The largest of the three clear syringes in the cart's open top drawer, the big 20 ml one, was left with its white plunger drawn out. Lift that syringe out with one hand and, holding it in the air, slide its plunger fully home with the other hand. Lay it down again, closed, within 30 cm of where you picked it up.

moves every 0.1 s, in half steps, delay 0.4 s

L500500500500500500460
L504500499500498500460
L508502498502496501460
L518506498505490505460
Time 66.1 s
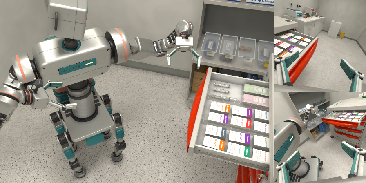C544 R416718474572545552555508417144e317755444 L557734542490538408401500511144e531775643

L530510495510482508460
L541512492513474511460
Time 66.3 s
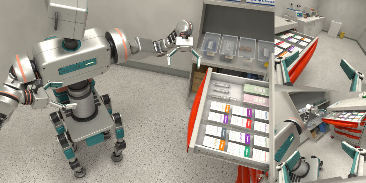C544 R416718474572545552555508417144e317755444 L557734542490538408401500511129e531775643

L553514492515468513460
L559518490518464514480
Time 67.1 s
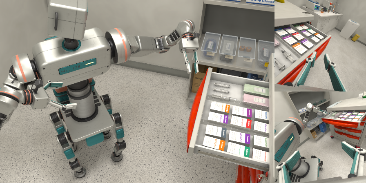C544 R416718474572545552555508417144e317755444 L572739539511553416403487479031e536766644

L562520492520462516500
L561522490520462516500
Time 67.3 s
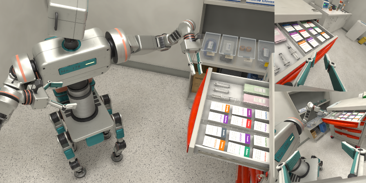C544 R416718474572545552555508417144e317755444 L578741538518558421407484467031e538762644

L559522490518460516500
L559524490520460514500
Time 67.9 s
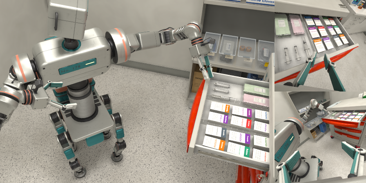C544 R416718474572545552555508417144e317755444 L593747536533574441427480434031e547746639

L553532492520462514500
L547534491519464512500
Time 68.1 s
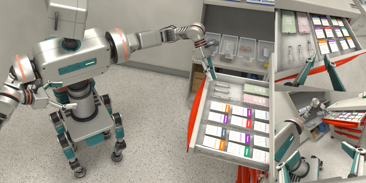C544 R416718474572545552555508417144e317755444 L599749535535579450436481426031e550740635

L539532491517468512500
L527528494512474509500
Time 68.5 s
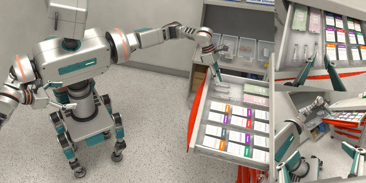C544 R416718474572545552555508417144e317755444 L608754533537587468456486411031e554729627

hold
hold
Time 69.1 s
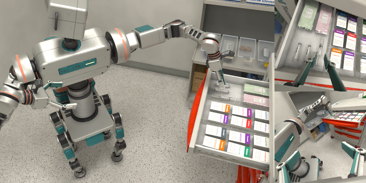C544 R416718474572545552555508417144e317755444 L612759532535591478469490406030e556722621

R500500500500500500460 L516560488500502500500
R500500500500500500460 L520566487
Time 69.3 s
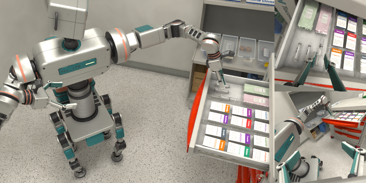C544 R416718474572545552555508417143e317755444 L612759532536591478469490406030e556723621

R500500500500500500460 L522560487
R500500500500500500460 L518552488
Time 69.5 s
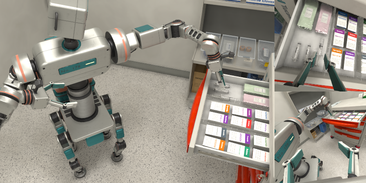C544 R416718474572545552555508417103e317755444 L612762532536591478469490406031e556723621

R500500500500500500460 L516544490
R500500500500500500464 L515536492
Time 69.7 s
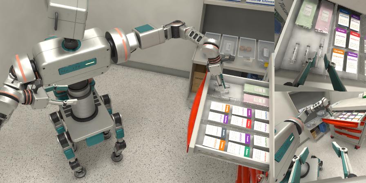C544 R416718474572545552555508417064e317755444 L614768530535591478468490406030e556723620

L511528493
L507516494
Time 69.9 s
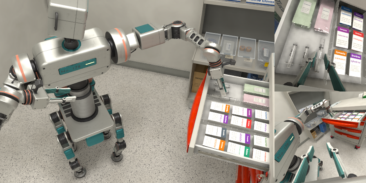C544 R416718474572545552555508417036e317755444 L616773529535591478468490406031e557723619

R500500500
hold
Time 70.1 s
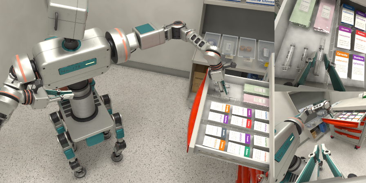C544 R416718474572545552555508417000e317755444 L617776529535591478468490406031e557723618

hold
L498500500500500500482
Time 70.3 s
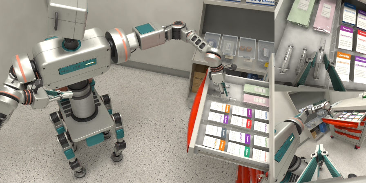C544 R416718474572545552555508417000e317755444 L618778528535591478468490406030e557723618

hold
L500500500
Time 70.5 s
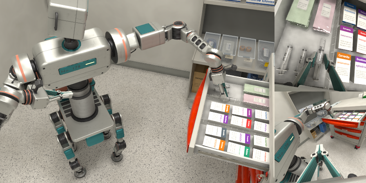C544 R416718474572545552555508417000e317755444 L618778528535591478468490406030e557723618

hold
hold
R504500501
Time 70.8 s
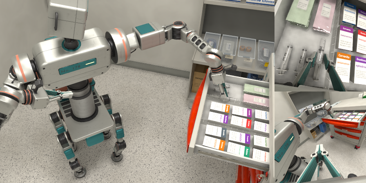C544 R416718474572545552555508417000e317755444 L618778528535591478468490406025e557723618

R510502500500502500500 L500498500
R523504501500504498500 L500490500
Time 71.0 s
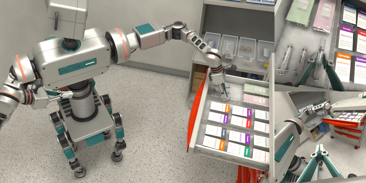C544 R416718474572545552555508417000e317755444 L618778528535591478468490406021e557723618

R535506500500506498500 L500478500
R550506503500508498500 L500456500
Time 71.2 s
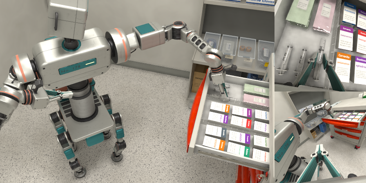C544 R416718474572545552555508417000e317755444 L618778528535591478468490406021e557723618

R562508502500510498500 L500436500
R575510503499512496500 L493412497499498502500
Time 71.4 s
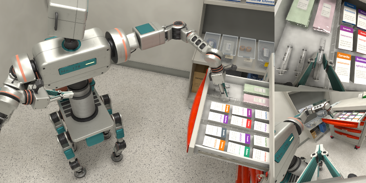C544 R417718474573545551554508416000e318755444 L618778528535591478468490406021e557723618

R582514501499514496500 L484394492499496502500e501472487
R587514502499516494500 L460392481495492505500e502470481
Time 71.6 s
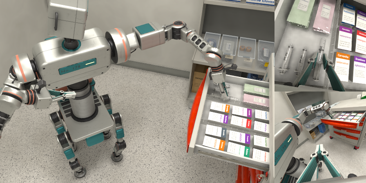C544 R421719474574545550552508415000e320755444 L618775528535591478468490406021e557722618

R589514502499516494500 L434404466494488510500
R589514502499516494500 L411424455491484512500
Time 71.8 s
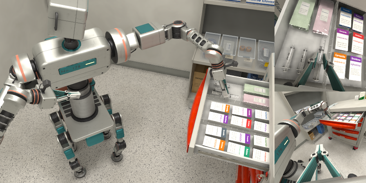C544 R427719475576544547550507414000e324755443 L618768528535591478468489406021e557721617

R589514502499516494500 L395444447489482515500
R589514502499516494500 L386462445489482515500
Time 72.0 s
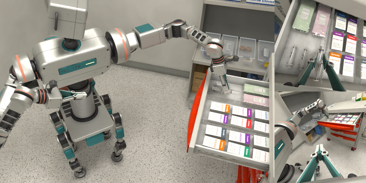C544 R435721475579543544546506412000e329756442 L615758527535591477470488405021e557718616

R589514504499516496500e563510504 L382474444490484517500
R589516504499516496500 L381482442488484517500e502484475
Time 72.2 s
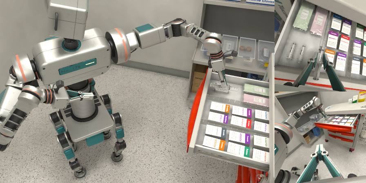C544 R443722475581542540542505410000e334757442 L608751523533591476475484405021e557715614

R589516504499516494500 L381486440487484515500
R587518502499516494500 L381492440487482515500
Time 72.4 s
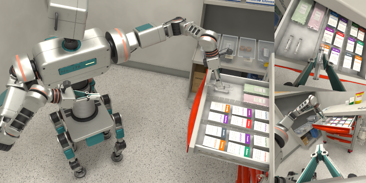C544 R451723475583541536538504408000e339757442 L598747518530592475481480404021e557712612

R587518502499516494500 L379492440487482515500
R587518502499516496500 L379492440488482517500
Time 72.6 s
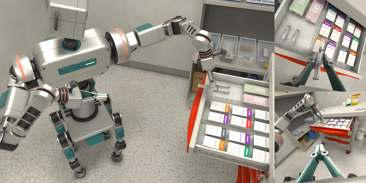C544 R458724476585540533534504406000e344758442 L588745513528592473487476404021e557710610

R587518504499516496500 L380492442488484517500e500480455
R589520502499516496500 L381492440487484515500
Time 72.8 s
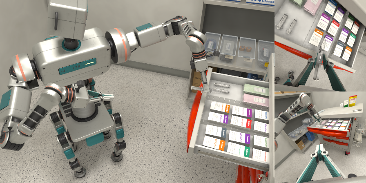C544 R466726476587539529530503405000e350759443 L578744508525592471493472404021e557709607

R587522502499516494500 L381494440487484515500
R581520504499516494500 L379492440487482515500
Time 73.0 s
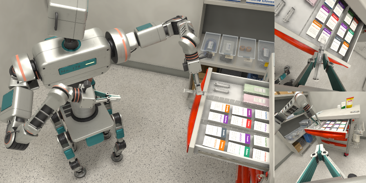C544 R474727476589538525526502403000e355759444 L567743503523592469500468405021e557706604

R571520504499514494500 L381492442487482515500e491474436
R561518504499512496500 L391492446489484515500e494484438
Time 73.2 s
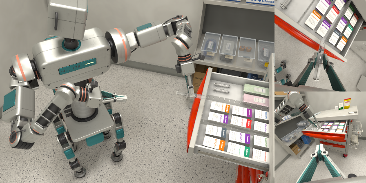C544 R481729477590537521522502402000e361759445 L557743497520592467506465406021e557704599

R548516501500510498500 L407494454491488512500
R533510502 L432496465494492510500
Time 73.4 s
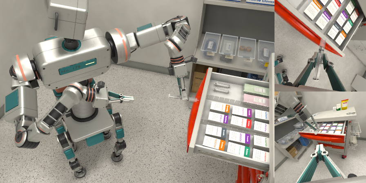C544 R489731477592536516517501401000e366760447 L546742492518592465513462408021e556702594

R521508501500504498500 L456496478495496505500
L476498487497498503500
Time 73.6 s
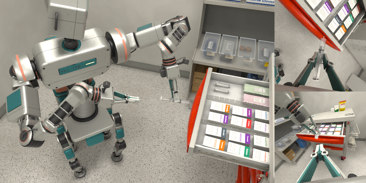C544 R495733477593535513514501401000e370761449 L536741487517591463519460410021e555699588

R506504501
hold
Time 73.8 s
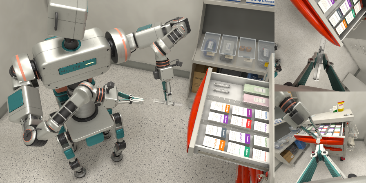C544 R498734478593535511511500401000e372761450 L529741484515591461523459412021e555698584

hold
hold
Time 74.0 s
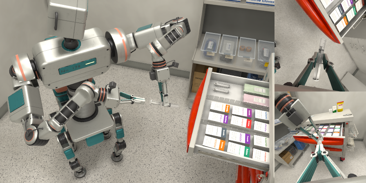C544 R499734478593534510511500401000e373762451 L527741482515591460524458413021e554698582

R508502500
R518504500499500502500
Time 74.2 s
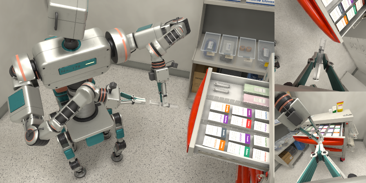C544 R500734478594534510511500401000e373762451 L526741482514590460525458413021e554698582

R529508501
R535510502
R538512503
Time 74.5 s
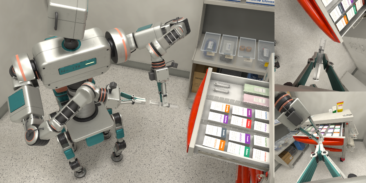C544 R500734478594534510511500401000e374762451 L526741482514590460525458413021e554698582

R538514503
R538514503
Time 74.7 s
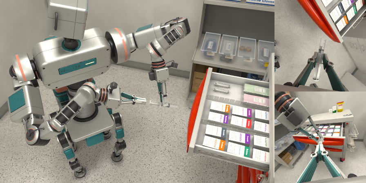C544 R501735478593535510511500401000e375761451 L526741482514590460525458413021e554698582

R538514505 L498500500
R536514504e529508518
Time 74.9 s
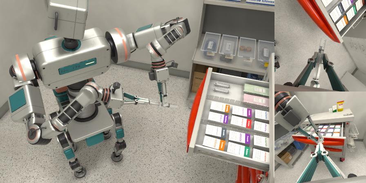C544 R505736478593535510511500401000e378761452 L526741482514590460524458413021e554698582

R530512503
R525508502
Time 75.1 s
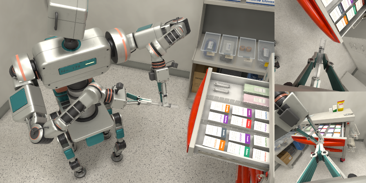C544 R508737478593535510511500401000e380761454 L527741482515591460525458413021e554698582

R521506501
hold
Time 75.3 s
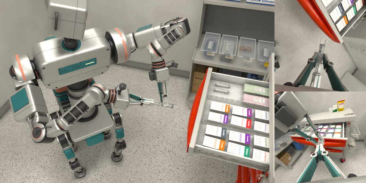C544 R511738479593535510511500401000e382761455 L526741482515591460525458413021e554698582

R509504502
hold
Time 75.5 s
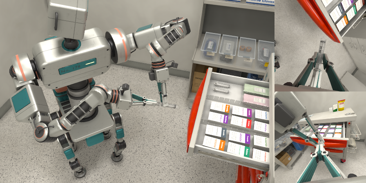C544 R514739479593535510511500401000e384762456 L526741482514591460525458413021e554698582

hold
R496500501 L503498505
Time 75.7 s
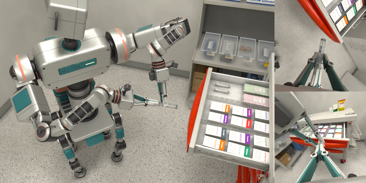C544 R515739479593535510511500401000e385762456 L527741482515590460525457413021e554698582

R481494498 L515498513
R455484494 L543500525504504499500
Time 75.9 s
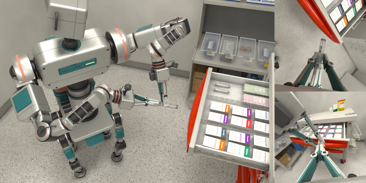C544 R515739479593535510511500401000e385762457 L527741482515590460525457413021e554698582

R430474492 L570502537505508495500
R416468491 L593502548508512490500
R414468492 L608504557511514487500e510526561
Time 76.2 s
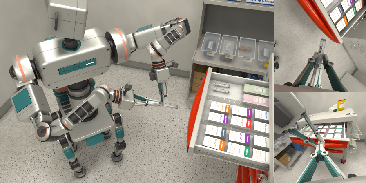C544 R515739479593535510511500401000e384762456 L527741482515590460524457413021e554698583

R429474494 L617504561513516485500
R452482495 L619506562513518485500
